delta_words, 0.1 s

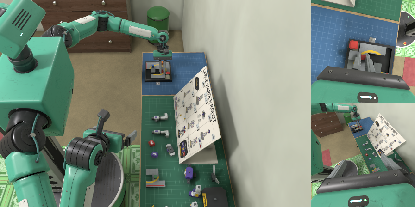R -124 722 427, 25 67 70, 96 -10 -25, 110. L 49 1140 1114, 1 90 -44, -100 0 -1, 14. Base. Camera 1186, 0 80 60, 100 0 0

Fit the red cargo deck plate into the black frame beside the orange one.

R right 0 tipaway 0 L down 2 close 14 B500500500
